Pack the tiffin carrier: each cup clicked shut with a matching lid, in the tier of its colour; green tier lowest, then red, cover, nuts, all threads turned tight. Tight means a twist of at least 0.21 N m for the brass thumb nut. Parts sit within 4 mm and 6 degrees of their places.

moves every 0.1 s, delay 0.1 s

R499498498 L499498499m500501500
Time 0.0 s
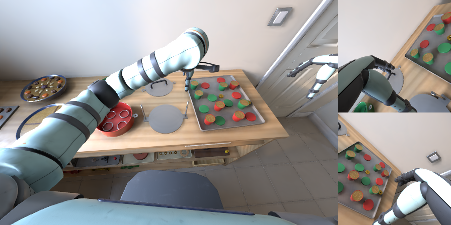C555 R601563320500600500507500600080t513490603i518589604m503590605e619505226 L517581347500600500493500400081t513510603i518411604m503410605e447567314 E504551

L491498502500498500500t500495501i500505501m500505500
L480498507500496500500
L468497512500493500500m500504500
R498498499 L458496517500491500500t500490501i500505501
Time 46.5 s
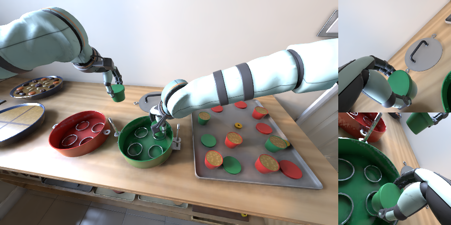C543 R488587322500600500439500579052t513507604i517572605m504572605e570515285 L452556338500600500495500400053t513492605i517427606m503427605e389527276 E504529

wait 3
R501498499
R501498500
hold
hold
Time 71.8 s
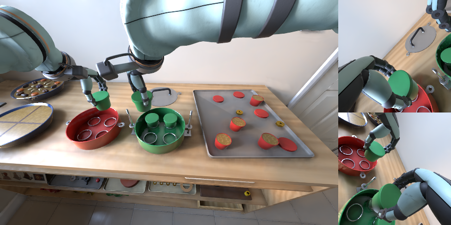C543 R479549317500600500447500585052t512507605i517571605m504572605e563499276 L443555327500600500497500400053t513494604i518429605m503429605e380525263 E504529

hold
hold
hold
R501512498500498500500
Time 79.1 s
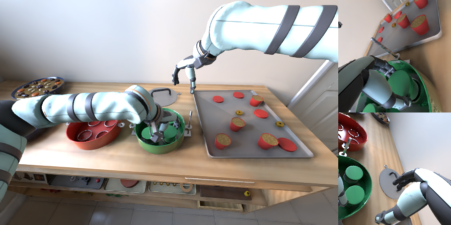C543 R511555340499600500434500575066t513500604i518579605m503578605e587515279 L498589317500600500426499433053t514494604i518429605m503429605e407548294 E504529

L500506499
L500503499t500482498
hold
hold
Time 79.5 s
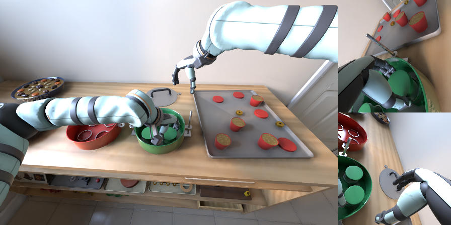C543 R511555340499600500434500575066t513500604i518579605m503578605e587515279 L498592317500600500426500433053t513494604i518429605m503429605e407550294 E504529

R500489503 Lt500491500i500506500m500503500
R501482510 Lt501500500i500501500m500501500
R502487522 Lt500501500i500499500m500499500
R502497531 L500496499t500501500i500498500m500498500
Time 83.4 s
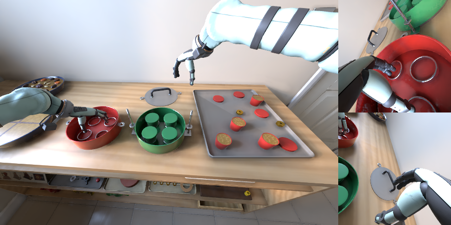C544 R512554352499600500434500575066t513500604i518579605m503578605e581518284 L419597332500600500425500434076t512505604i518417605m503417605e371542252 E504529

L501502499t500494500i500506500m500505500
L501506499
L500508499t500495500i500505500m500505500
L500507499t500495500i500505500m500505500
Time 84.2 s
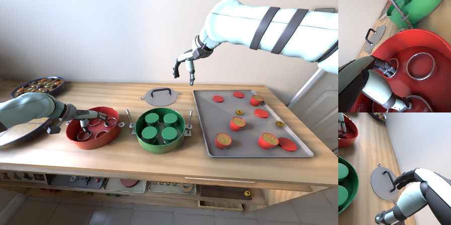C543 R512554353499600500434499575066t513500604i518579605m503578605e581518284 L419601332500600500425500434060t513497604i518425605m504422605e371543253 E504529

Lt501475498i499516500m500510500
R501499499 Lt502471497i499518499m500511500
Lt502471495i499519498m500511499
Li500519498
hold
L501498499
L501487499
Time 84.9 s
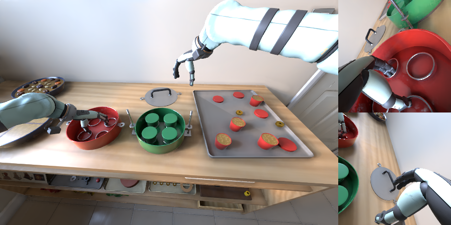C543 R512555353499600500434500575066t513500604i518579605m503578605e581518284 L419601332500600500425500434056t513495604i517427605m504425605e371543253 E504529

L501473499
L501457498
R502497497500500500500 L501446497
L502442498
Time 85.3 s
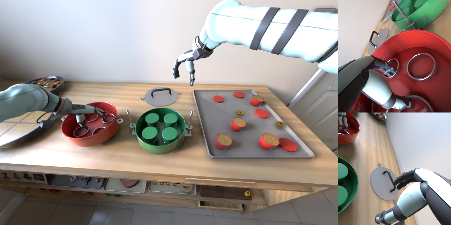C544 R513555352500600500434500575066t513500604i518579605m503578605e581518283 L419591332500600500425500434056t513495604i518427605m504425605e371539251 E504529

L502444499
L503445500
L508448499
L522458497
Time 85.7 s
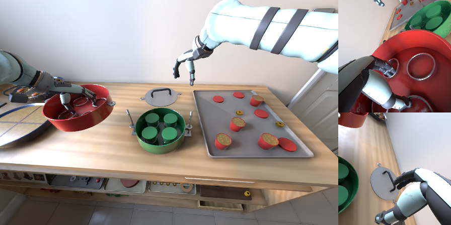C543 R513554353500600500434500575066t513500604i518579605m503578605e581518284 L420568332500600500425500434056t513495604i518427605m504425605e372535252 E504529

L537469496500499500500
L548483495
L552494495
L553498495e516501527
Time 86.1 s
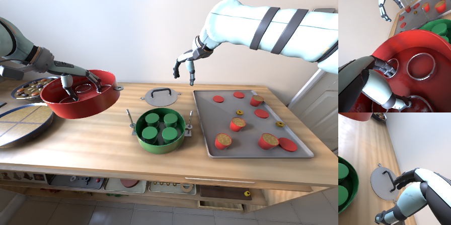C543 R513554352500600500434500575066t513500604i518579605m503578605e581518284 L434555331499600500425499433056t513495604i518427605m504425605e376534260 E504529

L552498494
L552497494
L553497494
L553497494
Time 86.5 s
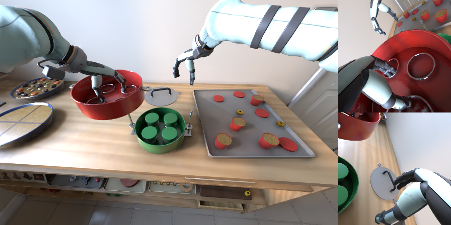C544 R512554352500600500434500575066t513500604i518579605m503578605e581517283 L456555329499600499425499433056t513495604i518427605m504425605e383533271 E504529

R501499498 L552498494
L551501494
L548508495
L536523496
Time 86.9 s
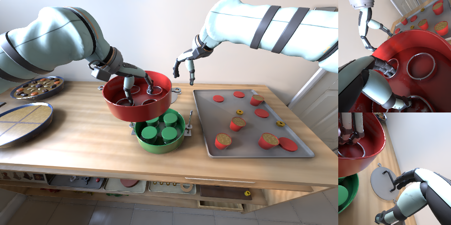C544 R512554352500600500434500575066t513500604i518579605m503578605e581517283 L479556327499600500425499433056t513495604i518427605m504425605e396532284 E504529

L522535497
L509535498
L501527498
L499513498
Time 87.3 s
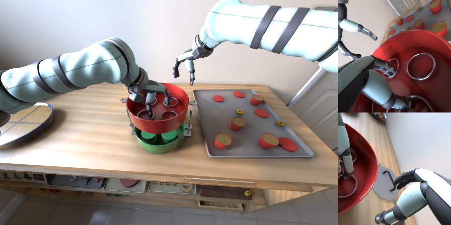C544 R512554352500600500434500575066t513500604i518579605m503578605e580517283 L490569326499600500425499433056t513495604i518427605m504425605e402538290 E504529

L500502498500499500500
hold
hold
L499500500
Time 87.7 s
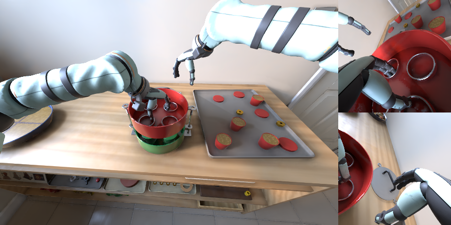C544 R512554352500600500434500575066t513500604i518579605m503578605e581517283 L490573326500600500426499433056t513495604i518427605m504425605e402540290 E504529

L499502501
L499503500m498509499
L500503499
L500503498
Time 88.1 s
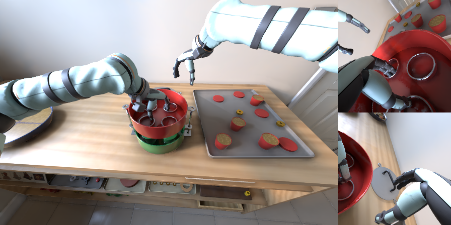C544 R512554352500600500434500575066t513500604i518579605m503578605e581518283 L489575327500600500426499433056t513495604i517427605m504425605e402542290 E504529

L500502498
L500502499
L500503499
L500502499
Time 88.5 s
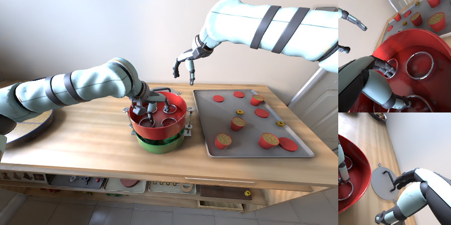C544 R512554352500600500434500575066t513500604i518579605m503578605e581517283 L489577327500600500426500433056t513495604i517427605m503425605e401543290 E504529

hold
L500499499
Lt500472496i501520498m500510499
hold
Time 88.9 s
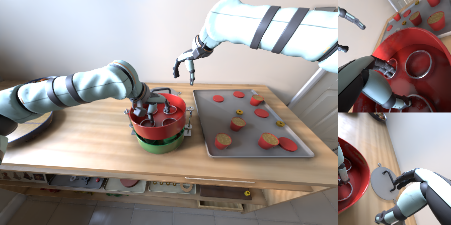C544 R512554352500600500434500575066t513500604i518579605m503578605e581518283 L489578327500600500426500433056t514494604i517426605m503425605e401544290 E504529

L500496498
L500494498501500500500
L500494498503501501500
L500494498505502502500
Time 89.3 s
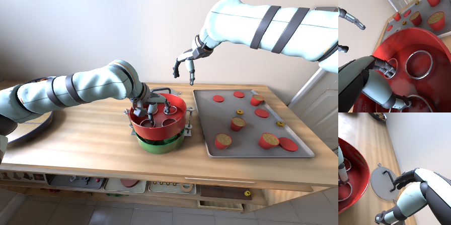C544 R512554352500600500434500575066t513500604i518579605m503578605e581518283 L489578326500600500426500433056t513495605i518426605m504425605e401543290 E504529

L501495497505502502500
L501496497505502501500
hold
hold
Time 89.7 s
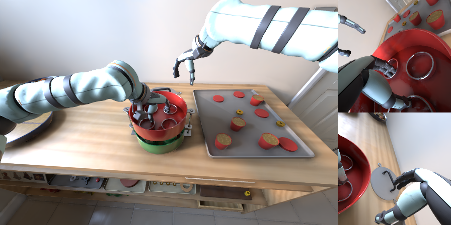C544 R512554352500600500434500575066t513500604i518579605m503578605e581517283 L489577326498600507424503435056t513495605i518427605m503425605e401543290 E504529

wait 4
L500497498
hold
hold
L500499498500500501500
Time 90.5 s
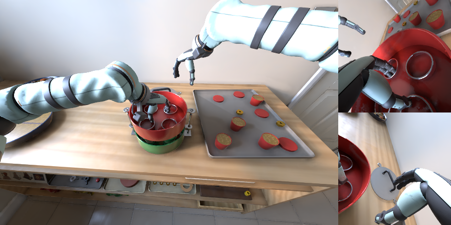C544 R512554352500600500434500575066t513500604i518579605m503578605e581517283 L489577326498600508424503435056t513495605i518426605m503425605e401543290 E504529

L500501498499499501500
L500507498498500501500
L500513499499500501500
L500514499
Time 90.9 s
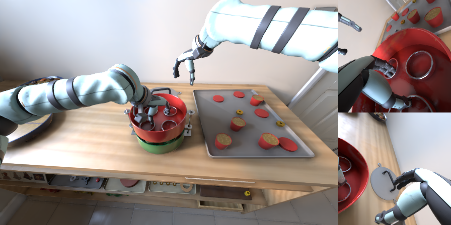C544 R512554352500600500434500575066t513500604i518579605m503578605e581517283 L489580326497600506425501434056t513495605i518427605m504425605e401544290 E504529

L500511498
L501504498
hold
L500498498
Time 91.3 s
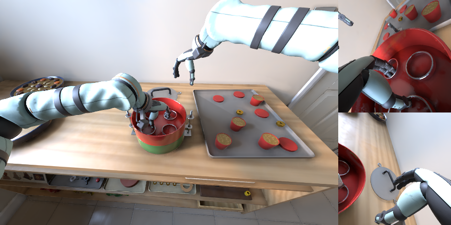C544 R512554352500600500434500575066t513500604i518579605m503578605e581518283 L489585326496600506425501434056t513495605i518427605m504425605e402547290 E504529

hold
R501497498500499500500t500498500i500502500m500503500 L500499499t500478498i501514499m499507499
R505488493500496500500t500497500i500503500 Lt500493500i500505500m500502500
R511480486500492500500 Lt500501500i500499500m500499500
R521485474500489500500 Lt500501500i500499500m500499500
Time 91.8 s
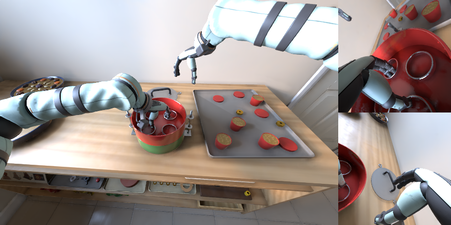C544 R514551350500600500431500573071t513497604i518581605m503581605e582517283 L489585326496600506425501434058t513496605i518426605m504425605e402547290 E504529

R530493464500487500500 Lt500501500i500498500m500498500
R535498460500486500500 L501498499t500502500i500498500m500498500
R534502461499486500500 L501496499t500506500i500494500m500494500
R523510472499488500500 L501486501t500510499i500492500m500492500
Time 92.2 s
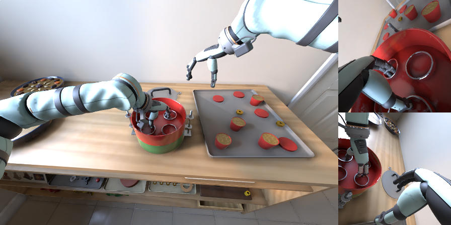C544 R526549336499600501418499558072t513497604i518582605m503581605e597518275 L489585326496600506425501434063t513498605i518423605m504422605e401547291 E504529

R512516484499491500500e514511494 L502476504500499500500t500506500i500495500m500495500
R504512493499495500500e505505498 L506470514499498499500i500498500
L511467525498497499500
L515470532498497499500t500499500
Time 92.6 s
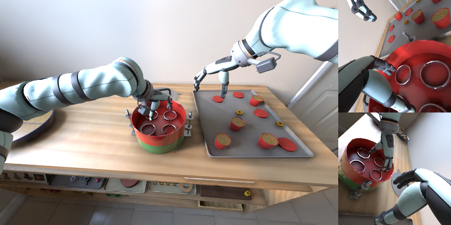C543 R531554330499600500413499549072t513497604i518582605m503581605e605521271 L491575331497600504426501433077t513506604i518416605m504416606e404542292 E504529

L517472536499498499500
L518475537500498499500
L518476537500498499500
L518477537500498499500
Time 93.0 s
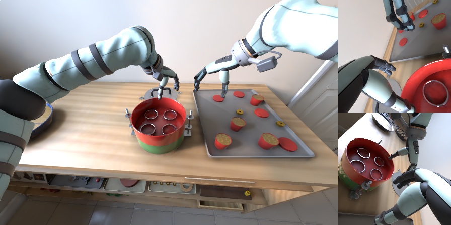C544 R531554330499600500413499549072t513497604i518582605m503581605e605521270 L499563347498600501428499430076t513505604i518416605m504416606e417537297 E504529

L517478536500498499500
L513481529500498499500
L509486520500498499500
L504492510
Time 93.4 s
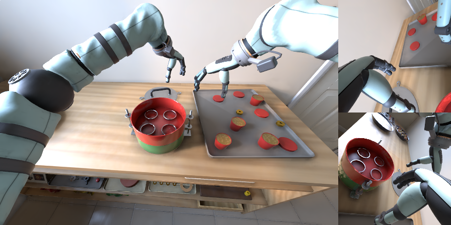C544 R531554330499600500413499549072t513497604i518582605m503581605e605521270 L506555361499600499430499429076t513505604i518416605m504416606e434534300 E504529

hold
hold
hold
hold
